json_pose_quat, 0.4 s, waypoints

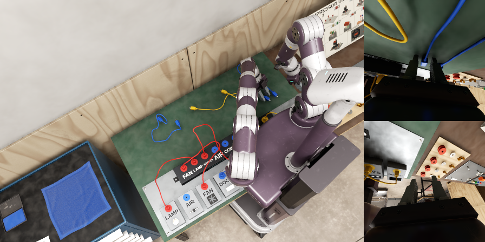R 179 -348 169, -48 -27 -83, 43 -90 4, 38. L 306 -245 14, -57 -8 -82, 13 -99 0, 32. Base. Camera -119 465 1554, 37 -17 -91, -64 -76 -12
{"right": {"position": [0.179, -0.348, 0.169], "rotation": [0.083, 0.935, 0.208, -0.275], "gripper": 0.038}, "left": {"position": [0.306, -0.245, 0.014], "rotation": [0.020, 0.951, 0.064, -0.301], "gripper": 0.032}, "base": [0.000, 0.000, 0.000]}

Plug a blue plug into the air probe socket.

{"right": {"position": [0.180, -0.348, 0.169]}, "left": {"position": [0.306, -0.244, 0.012], "rotation": [0.019, 0.951, 0.064, -0.302], "gripper": 0.000}}
